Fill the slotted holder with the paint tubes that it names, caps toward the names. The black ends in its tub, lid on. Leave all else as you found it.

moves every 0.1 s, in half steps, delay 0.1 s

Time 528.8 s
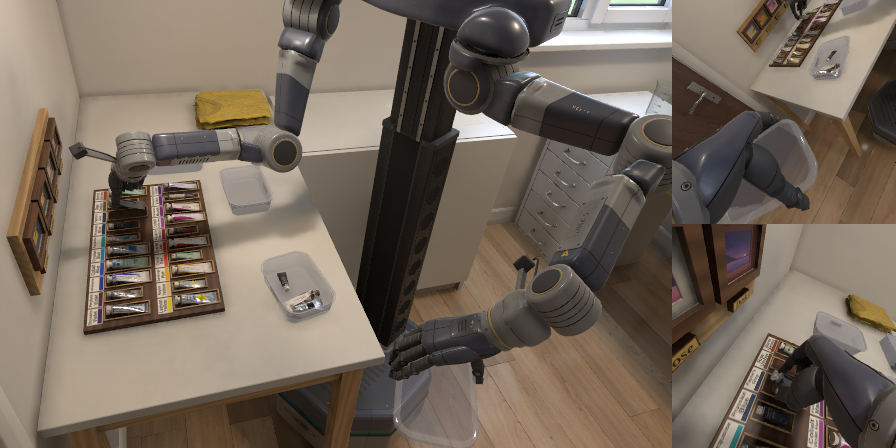C539 R389692487471595492475500597007t515531624i515561626m507545563r490543556l478542551e481657499 L553668365500600500598500478096t516517621i522387620m504392624r488390621l472395602e626593411

R497520499
R498528501499496498500
R499524503
R499514503
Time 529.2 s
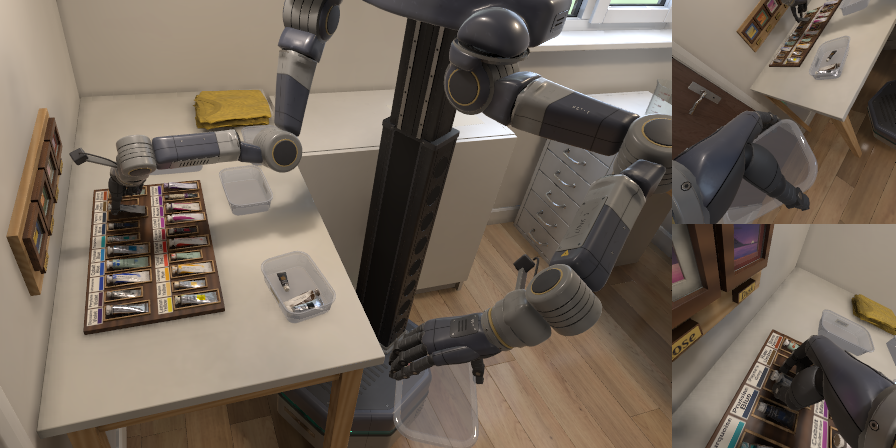C539 R389696487473596490471501596007t515531624i515561626m507545563r490543556l478542551e481657499 L553668365500600500598500478096t516517621i522387620m504392624r488390621l472395602e626593411

hold
Rt500506499i501493498
R499500503t500502499i500498499
Rt500499500i500501500
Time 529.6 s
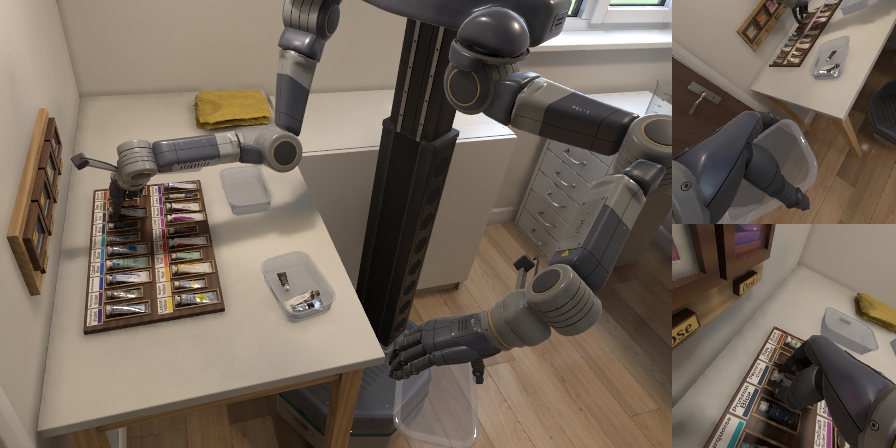C539 R389698487473596490471501596007t515531624i515561626m507545563r490543556l478542551e481657500 L553668365500600500598500478096t516517621i522387620m504392624r488390621l472395602e626593411

Rt500498500i499502500
Rt500497500i499503500
Rt500496500i499505500
Rt501496500i500507500m500498503r500498504l500498504
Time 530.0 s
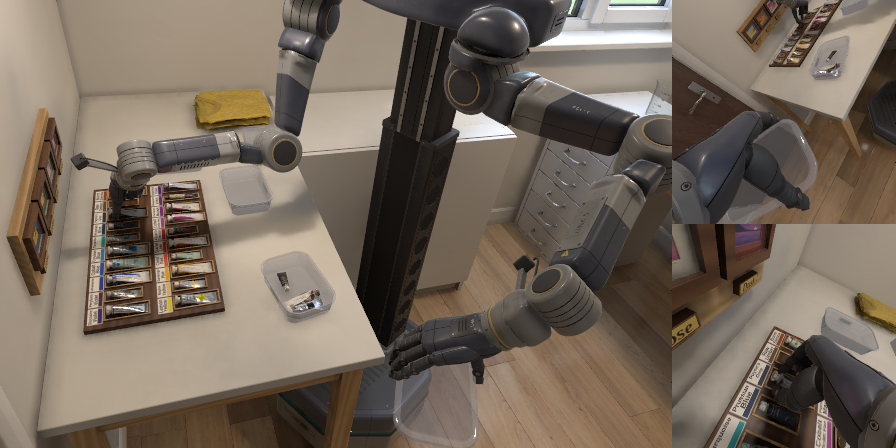C539 R389698487473596490471501596011t515528624i515563626m507545563r490543556l478542551e481657500 L553668365500600500598500478096t516517621i522387620m504392624r488390621l472395602e626593411

Rt500499500i500507499m500497505l500499503
Ri500503499m499499507r500498507l501498506
Rt500500501i500499500m499500506r500499504l500500503
Rm500501506r500500504l500500503
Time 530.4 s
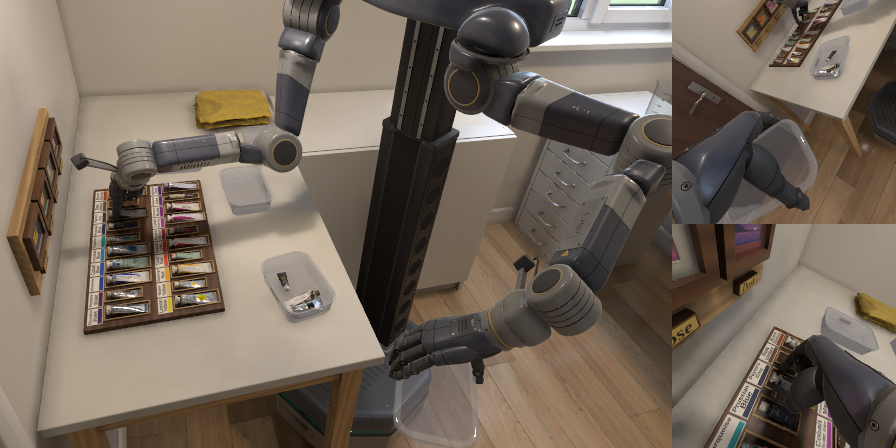C539 R389698487473596490471502596015t515526624i515570625m506543569r490541561l478540556e481657500 L553668365500600500598500478096t516517621i522387620m504392624r488390621l472395602e626593411

Rr500500502l500500502
Rr500500502
Rr500500502
Rl501500501
R501498502t500504500i500496500r500499501l501499501
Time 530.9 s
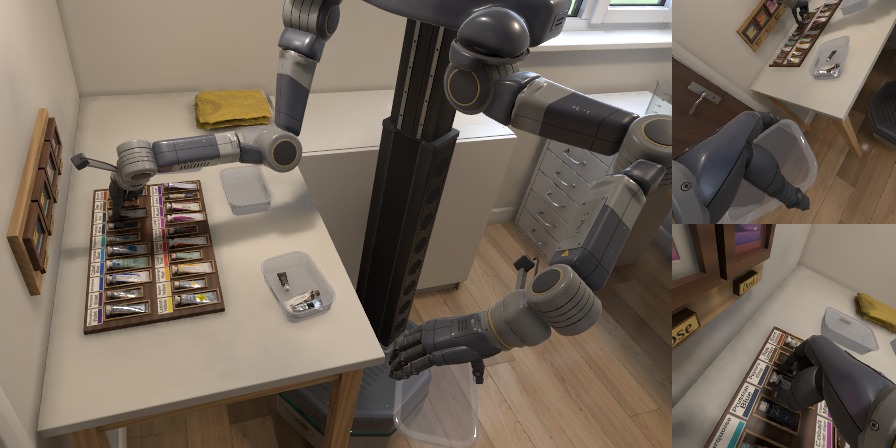C539 R389698487473596490471501596015t515526625i515568625m507543574r490541565l478540558e481657500 L553668365500600500598500478096t516517621i522387620m504392624r488390621l472395602e626593411

R501488502t500506499i500496499
R502474503t500503500i500497500
R506450501500494500500t500504499i500496499
R512432497502482499500t500499500i500499500
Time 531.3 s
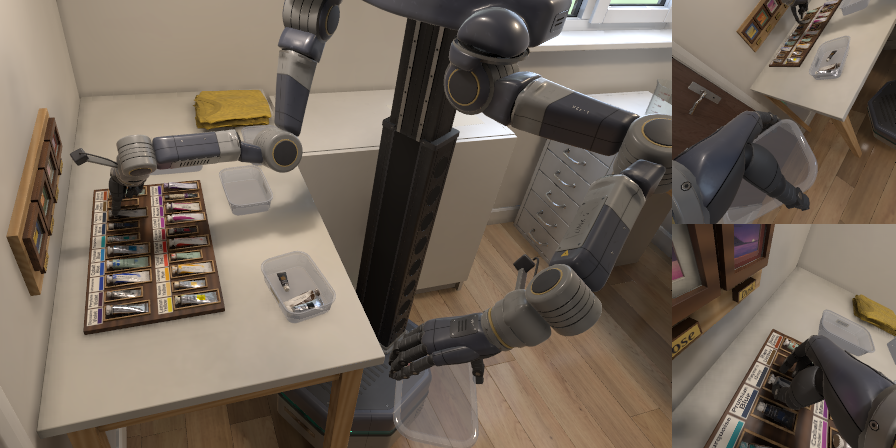C539 R389692487473596490469501595009t515530624i515564625m507543574r490540566l479539559e482657499 L553668365500600500598500478096t516517621i522387620m504392624r488390621l472395602e626593411

R525442490502464496500t500499500
R539466486504446492500
R546486483506434491500
R549496479506430491500
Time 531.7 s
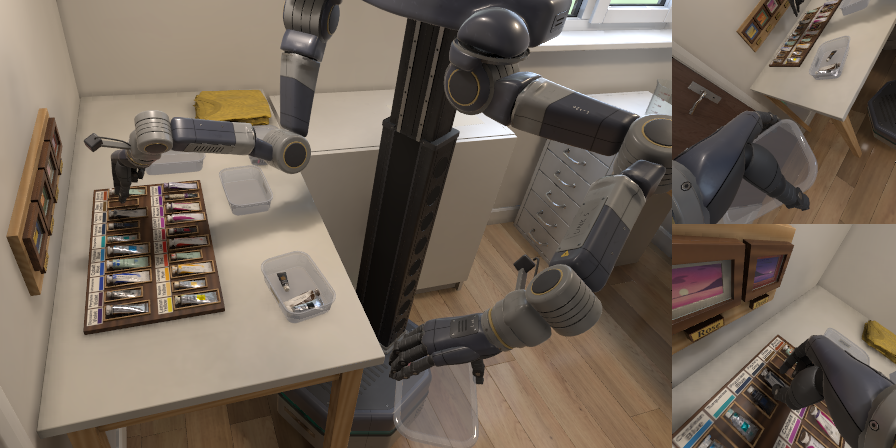C539 R397684483483597485436501577009t515529624i515564625m507543574r490540566l479539559e488662507 L553668365500600500598500478096t516517621i522387620m504392624r488390621l472395602e626593411

R552498477507428493500
R552500477508428494500
R552500477509428496500
R552500477509428496500
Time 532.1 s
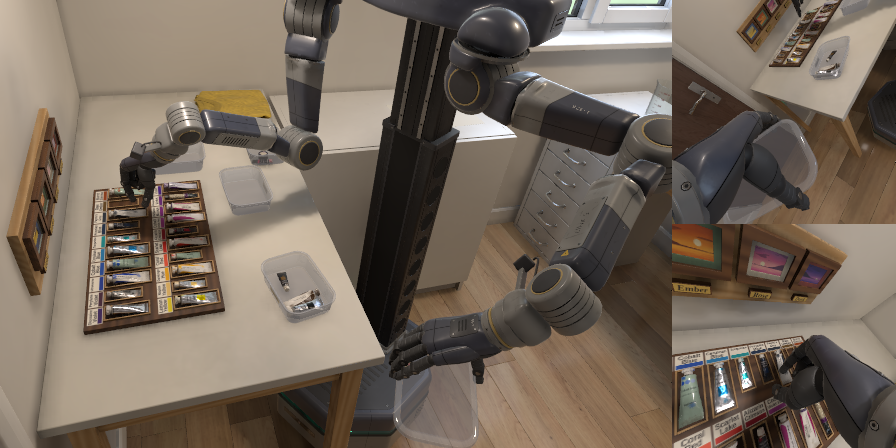C539 R409684477495599486406500533009t515529624i515564625m507543574r490540566l479539559e494666520 L553668365500600500598500478096t516517621i522387620m504392624r488390621l472395602e626593411

R554500476511428498500
R554500476512428499500
R554500476510428500500
R554498476509428503500
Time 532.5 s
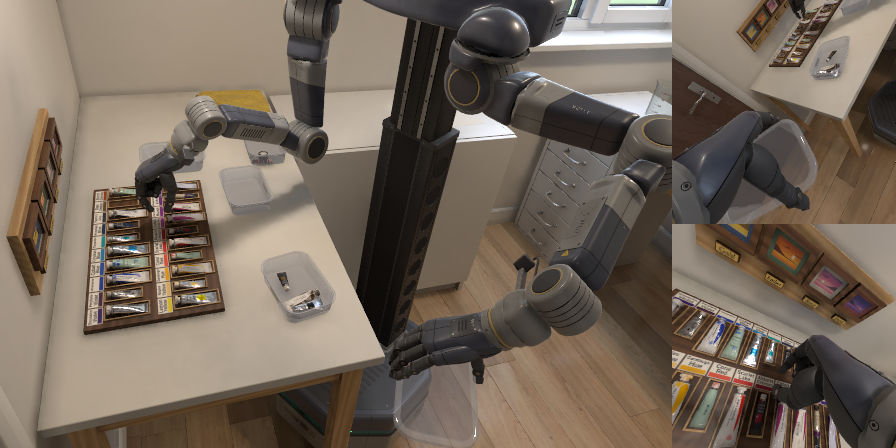C539 R422684472502600493402500479009t515529624i515564625m507543574r490540566l479539559e497667530 L553668365500600500598500478096t516517621i522387620m504392624r488390621l472395602e626593410

R554498476509428503500
R554500476511428505500
R555500477509428506500 Lt495468503i499533507r502515504
R556500476507428507500
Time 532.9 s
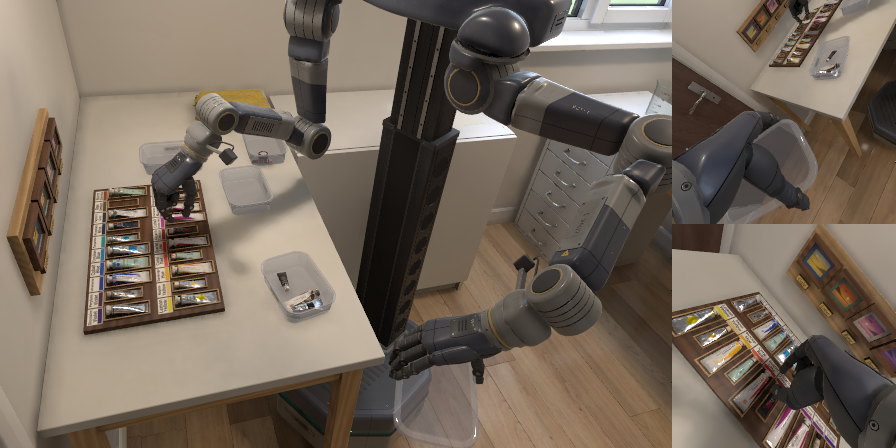C539 R434683466499600502428500431009t515529624i515564625m507543574r490540566l479539559e498667535 L553668365500600500598500478096t516517621i522387620m504392624r488390621l472395602e626593410

R555500477506428508500
R556500479504428509500
R556500479502428511500
R556500479502428511500
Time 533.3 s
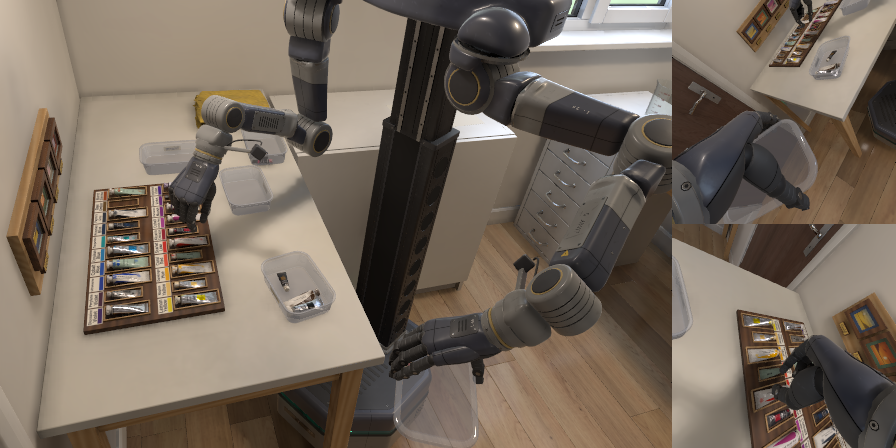C539 R444683461491600503468500405009t515529624i515564625m507543574r490540566l479539559e499667537 L553668365500600500598500478096t516517621i521387620m504392624r488390621l472396602e626593410

R556500479501428509500
R555498477500428510500
R556500479498428511500
R555500482495426511500
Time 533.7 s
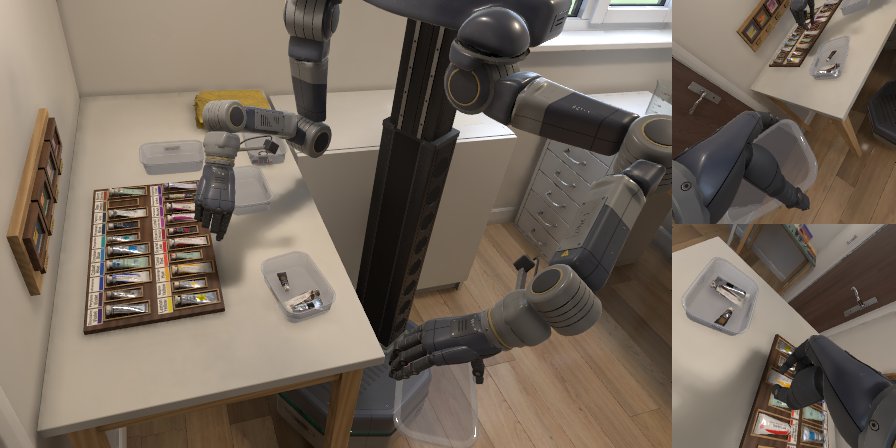C539 R458683455482598495528500404009t515529624i515564625m507543574r490540566l479539559e498667535 L553668365500600500598500478096t516517621i521387620m504392624r488390621l472396602e626593410

R553500481494428509500
R553500481494428509500
R554500480493428507500
R554500480492428506500
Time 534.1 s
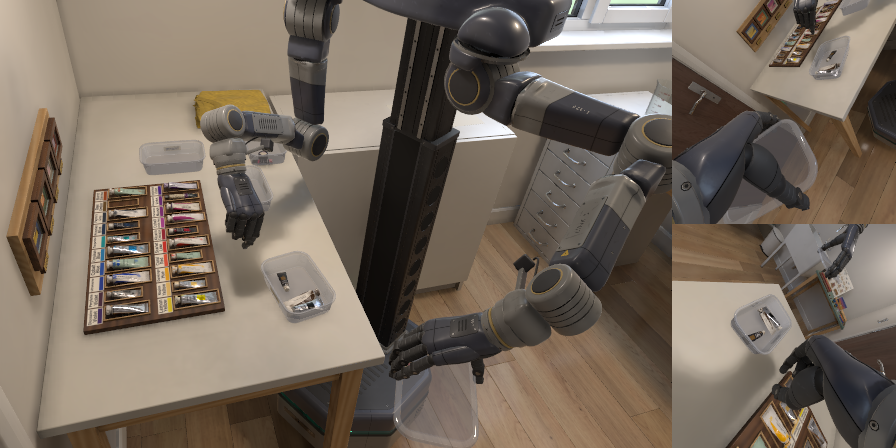C539 R470683450482596480575500433009t515529624i515564625m507543574r490540566l479539559e496667530 L553668365500600500598500478096t516517621i521387620m504392624r488390621l472396602e626593410

R551500480490428507500e494496456
R550498481489428505500
R551498480489428502500
R549502479489430502500
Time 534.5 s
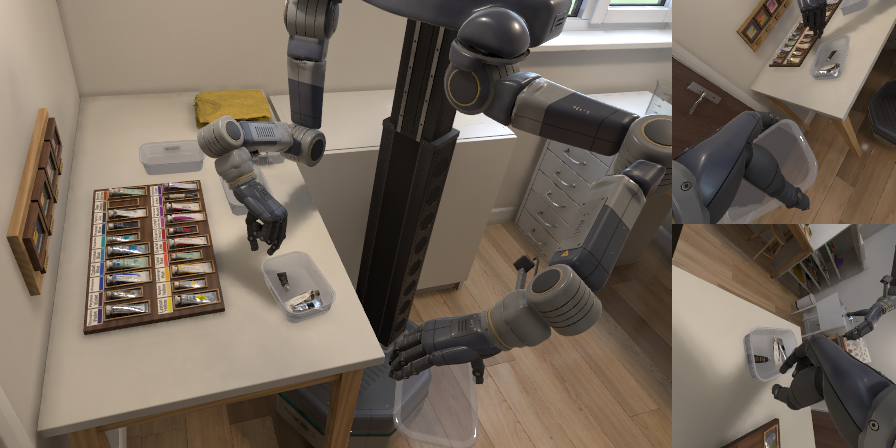C539 R482683444494594466598500482009t515529624i515564625m507543574r490540566l479539559e494666520 L553668365500600500598500478096t516517621i521387620m504392624r488390621l472396602e626593410

R545510481490434500500
R540518485492442498500
R528518491494460499500
R514514495497478499500
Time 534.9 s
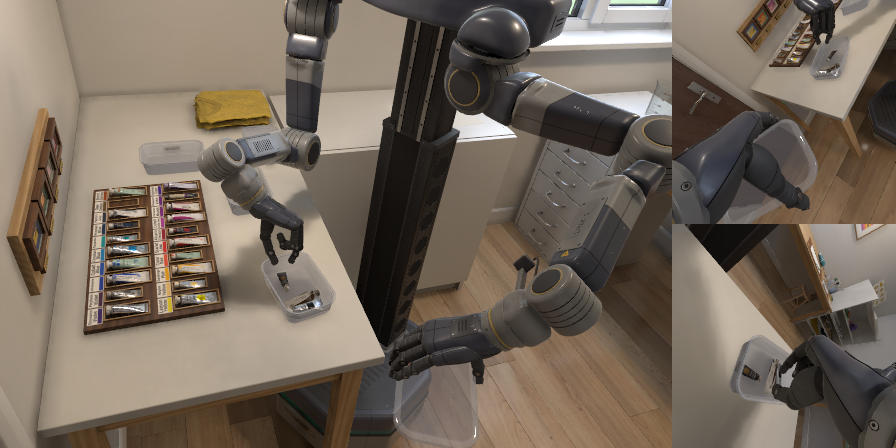C539 R491687440510592461597500524009t515529624i515564625m507543574r490540566l479539559e492664513 L553668365500600500598500478096t516517621i521387620m504392624r488390621l472396602e626593411

hold
hold
hold
hold
hold
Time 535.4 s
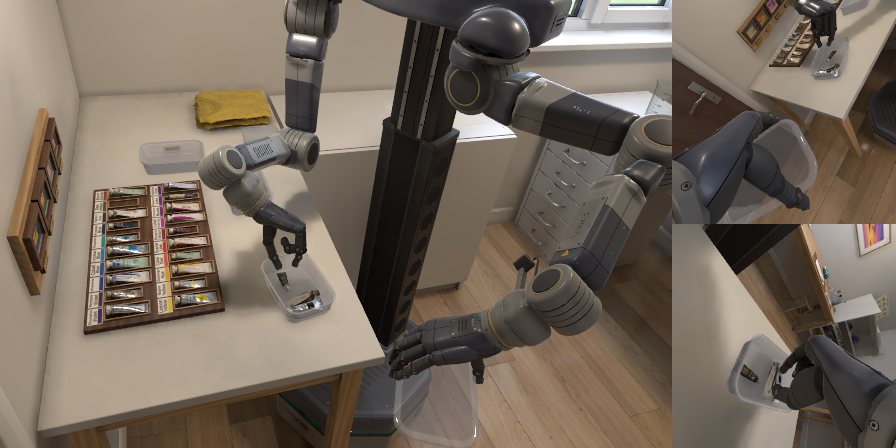C539 R491687440511591461596500528009t515529624i515564625m507543574r490540566l479539559e492664512 L553668365500600500598500478096t516517621i521387620m504392624r488390621l472396602e626593411

R499502503499498498500 L499498503
R499508506499496498500
R497518507
R498530504
R499542503
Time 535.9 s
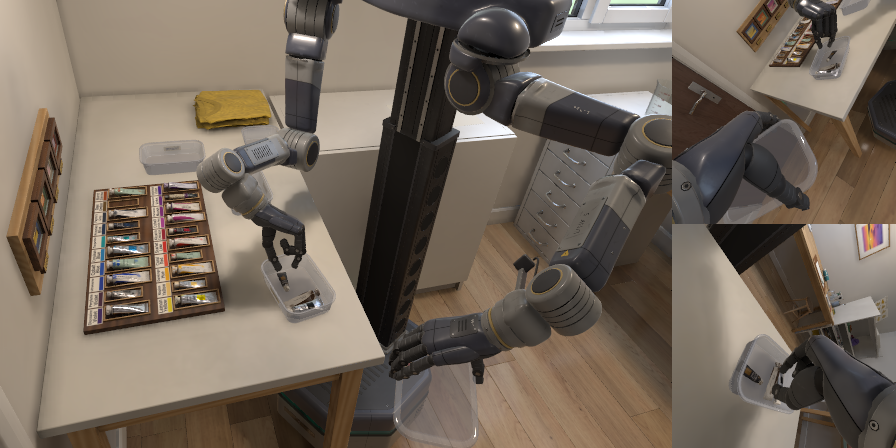C539 R491690440512591461596500529009t515529624i515564625m507543574r490540566l479539559e492664513 L553668365500600500598500478096t516517621i521387620m504392624r488390621l472396602e626593411

R501546502
R501544502
R499536503
R499522503
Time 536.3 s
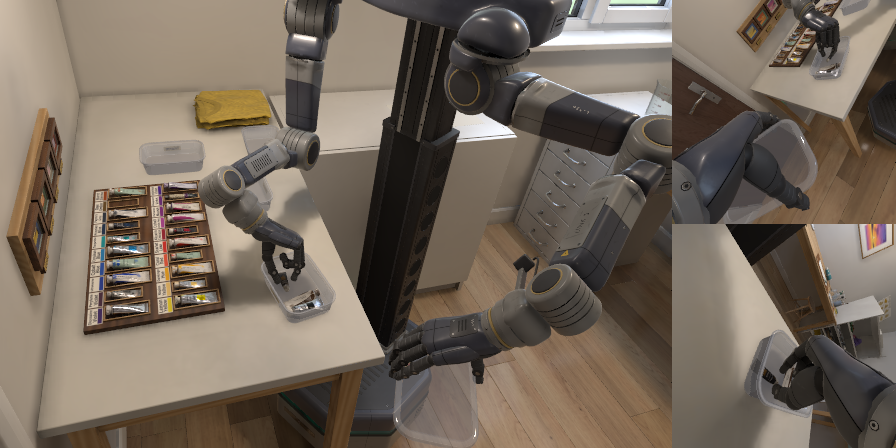C539 R491699440512591461596500529009t515529624i515564625m507543574r490540566l479539559e492665515 L553668365500600500598500478096t516517621i521387620m504392624r488390621l472396602e626593411

R499510503 Li500533507r500516504
hold
hold
Rt501504500i500498500
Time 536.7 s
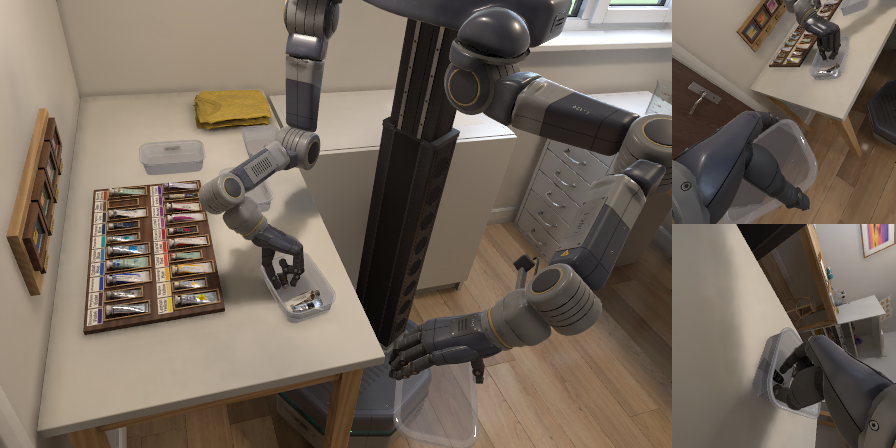C539 R491702440512591460596500529009t514530624i515564625m507543574r490540566l479539559e492665516 L553668365500600500598500478096t516517621i521387620m504392624r488390621l472396602e626593410

Rt501505500i500497500
hold
Rt501505500i500496500
Rt501505500i501496500
Rt501505500i501496500
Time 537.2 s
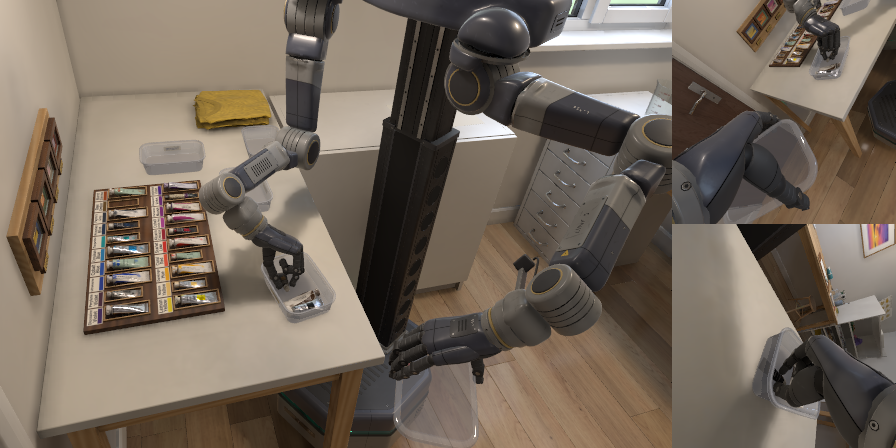C539 R491702440512591460596500529003t514534625i515561625m507543574r490540566l479539559e492665516 L553668365500600500598500478096t516517621i521387620m504392624r488390621l472396602e626593410

Rt501500500
R499504503501500502500t501504498i501495498
Rt501509497i501491497m500500497r500500497l500501498
Rt501510497i501490497l501500497
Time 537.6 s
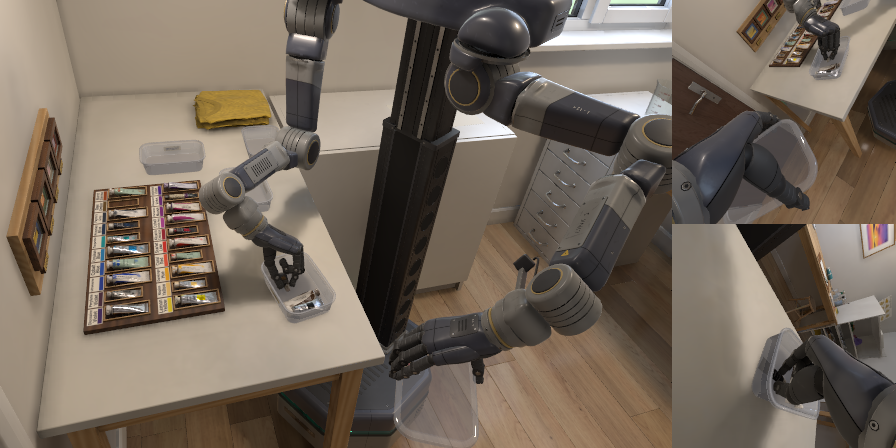C539 R491702440512591461596500530001t515536624i516560625m507543574r490540566l479539559e492665516 L553668365500600500598500478096t516517621i521387620m504392624r488390621l472396602e626593410

R499502503m500500497r500500497l501500497
Rm500500497r500500497l501501498
Rm500500497r500500497l500500498
Rm500500497r500500497l500500498
hold
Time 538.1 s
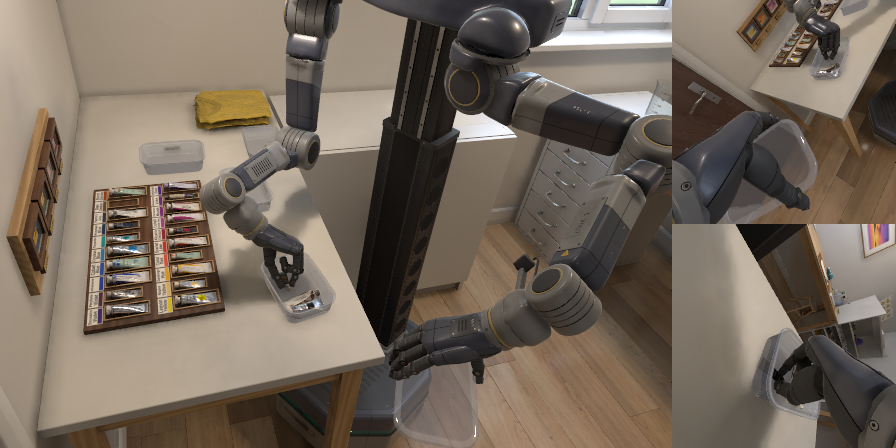C539 R491702440512591461596500530000t515537624i516560625m507544568r490540560l479539554e492665516 L553668365500600500598500478096t516517621i521387620m504392624r488390621l472396602e626593410

R499500503m500500497r500501497l500501498
R499490503
R499474503
R499444503t501506498i501494498m500501498r500501499l500501499
R499424503t501504499i501497499r499502500l500501500
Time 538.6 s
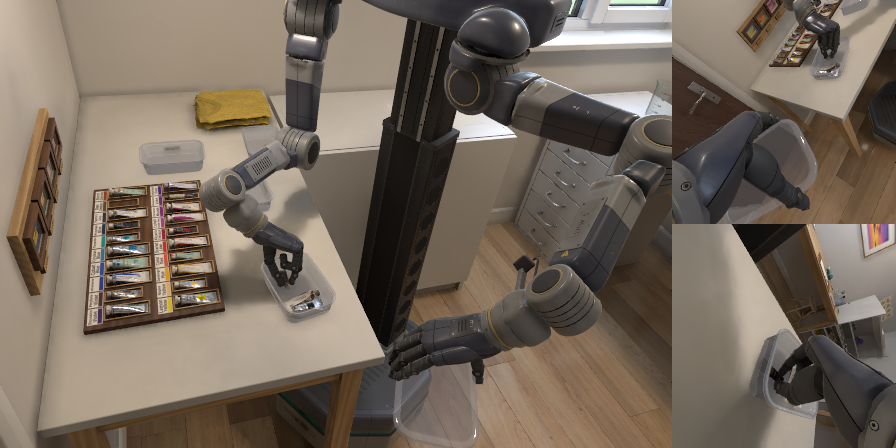C539 R491700440512591461596500529000t515536624i516559625m507544566r490541558l479540553e492665515 L553668365500600500598500478096t516517621i521387620m504392624r488390621l472396602e626593410

R490422507500504500500m499500501r499501501l500500501
R477434516499510498500i501496499
R451460531497522499500t501506498i501494498r500500501 Lt494468503r502516504
R425486546497534499500t501507498i501493498
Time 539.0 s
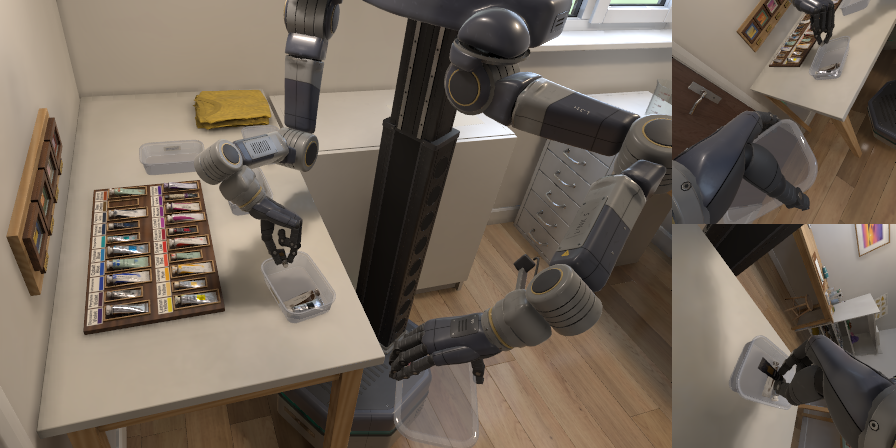C539 R489684441511591460597500526001t515536624i516560625m506544566r490542558l478541553e491664512 L553668365500600500598500478096t516517621i521387620m504392624r488390621l472396602e626593411

R407498556497542499500t500506498i500494498m500500499r500500499
R399500561497544499500i500494498l501500499
R396500561497546499500t501507498i501493498r500501499
R398500559497546499500t501509498i501492498m500501498r500501499l500501499e502502511
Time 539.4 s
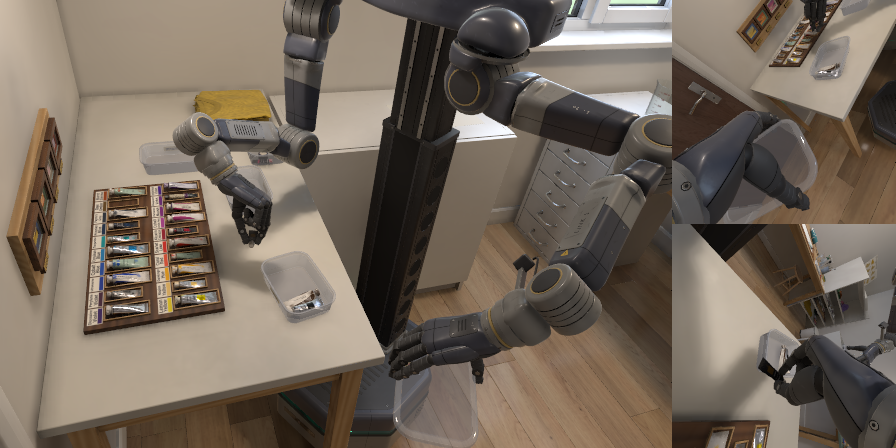C539 R469682452499590457600500497001t515536624i516560625m506544565r490542558l478540553e491666520 L553668365500600500598500478096t516517621i521387620m504392624r488390621l472396602e626593411

R398500559496546501500t501509497r500501498l500501499
R398502559497546502500i501491497l500501499
R398500559497548502500m500500499
R397500558497548502500
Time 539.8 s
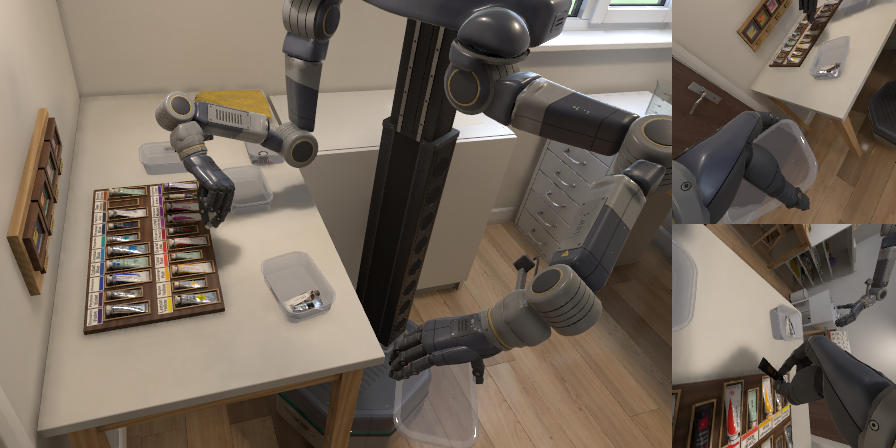C539 R443682466482589458591499458001t515537624i516559625m506545564r490543556l478542551e489666522 L553668365500600500598500478096t516517621i521387620m504392624r488390621l472396602e626593410

R397500558497546502500
R397500558498546504500
R397502558499546503500
R397506558499548503500
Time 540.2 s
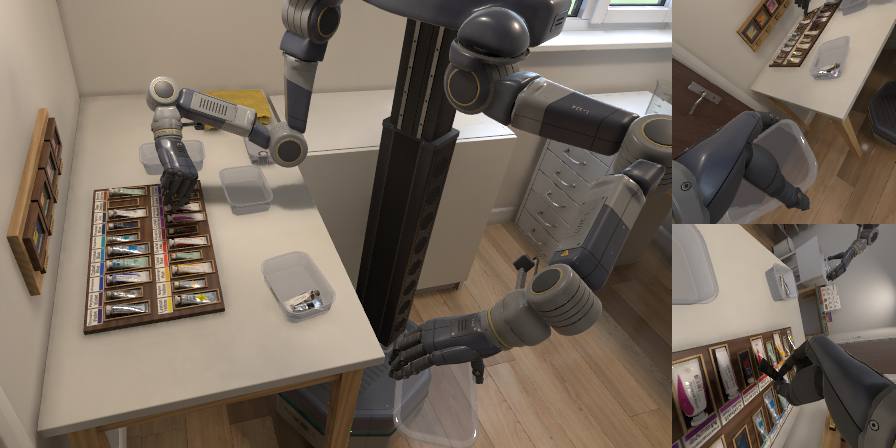C539 R420682479466587465570499429001t515536624i516559625m506545563r490543556l478542551e483665519 L553668365500600500598500478096t516517621i521387620m504392624r488390621l472396602e626593410

R398516557498548504500e469490482
R400530556498546504500
R404538551498542504500
R417538544501538504500
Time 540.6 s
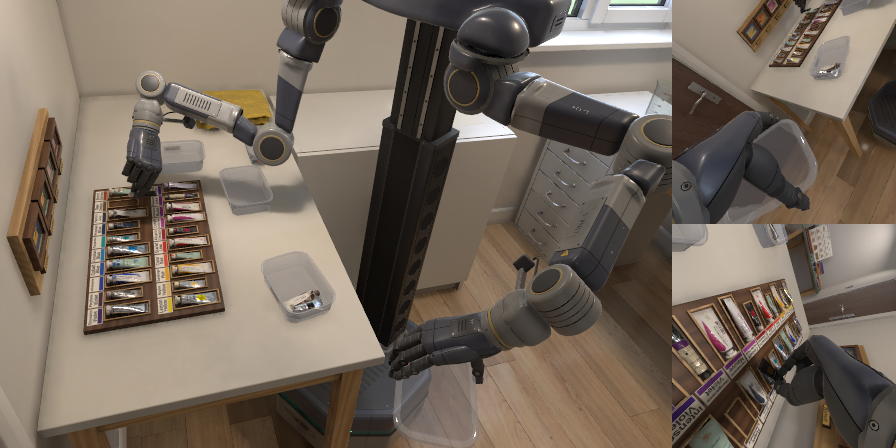C539 R397687492455586478542498409001t515536624i516559625m506545563r490543556l478542551e475662516 L553668365500600500598500478096t516517621i521387620m504392624r488390621l472396602e626593411

R444528531501526504500
R472516516499514503500
R490506507t501508498i501493498
Rt501505499i501496499m500500501r500500501
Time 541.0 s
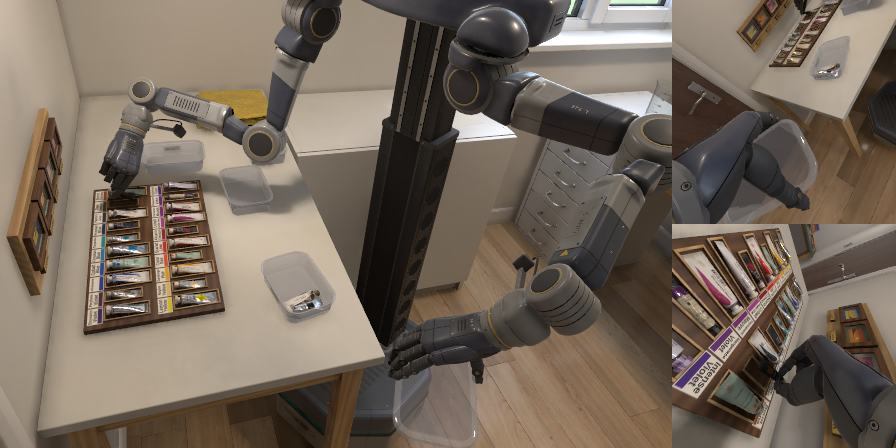C539 R386693498451586485526498403001t515536624i516559625m506545563r490543556l478542551e473662516 L553668365500600500598500478096t516517621i521387620m504392624r488390621l472396602e626593411

Rt501504499i501497499m500499502r500499502l501499502
Rm500499503r500499503
Ri500496499m500499503l501499502
Rm500500503r500500502
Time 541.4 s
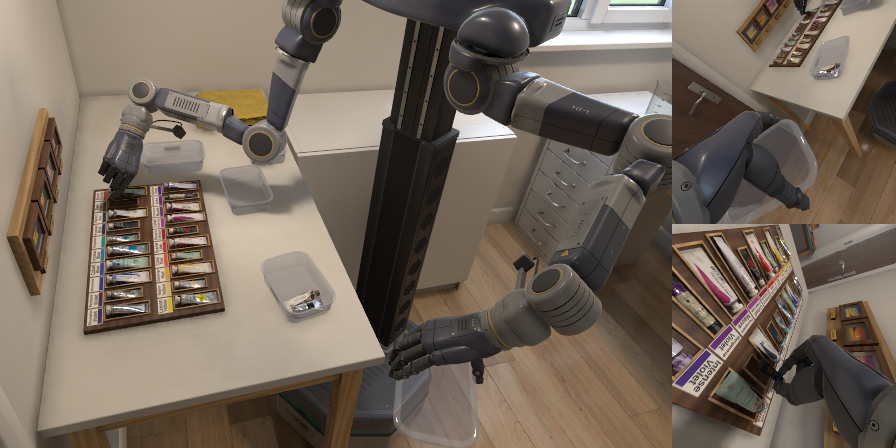C539 R386692498450586485526499403001t515536624i516560625m506544565r490542558l479541553e473662516 L553668365500600500598500478096t516517621i521387620m504392624r488390621l472396602e626593411

hold
hold
R501504502497500499500
R502510503494498502500
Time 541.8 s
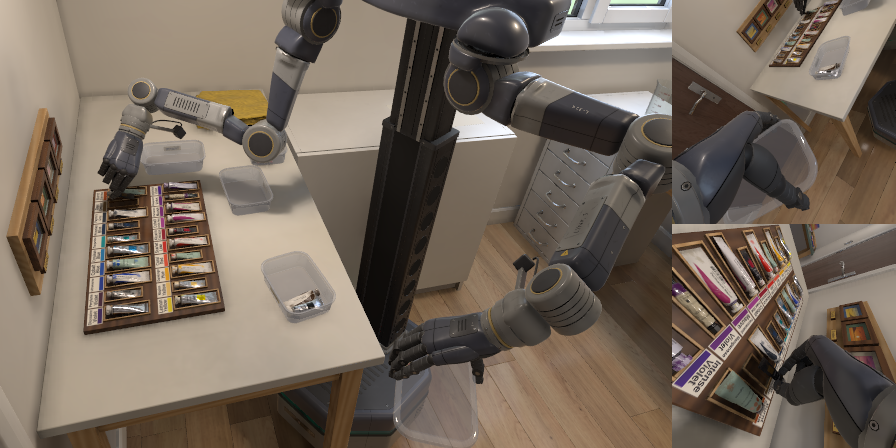C539 R386692497450586485526499403001t515536624i516560626m506544568r490542560l479540554e473662516 L553668365500600500598500478096t516517621i521387620m504392624r488390621l472396602e626593411

R501520504496498501500
R499526503
R499522503
R501514502
